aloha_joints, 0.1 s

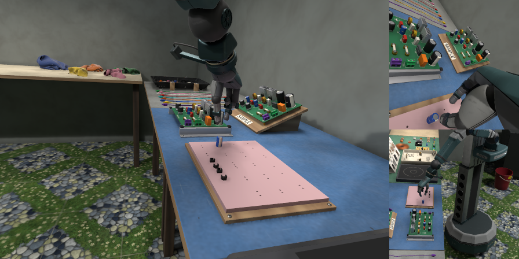R joints 97 64 71 7 2, -14 -712 896, 2 -2 -100, -15 -99 2, 12, tips 15 28 125, 15 66 126, 7 44 74. Torso joints 725. Base. Camera -223 -207 1044, 47 -82 -33, -85 -52 8
[1.696, 1.109, 1.247, 0.119, 0.034, 0.12, 0.015, 0.028, 0.125, 0.015, 0.066, 0.126, 0.007, 0.044, 0.074, 0.725, 0.000, 0.000, 0.000]

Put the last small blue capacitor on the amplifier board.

[1.697, 1.119, 1.246, 0.111, 0.034, 0.13, 0.015, 0.028, 0.125, 0.015, 0.066, 0.126, 0.007, 0.044, 0.074, 0.725, 0.000, 0.000, 0.000]
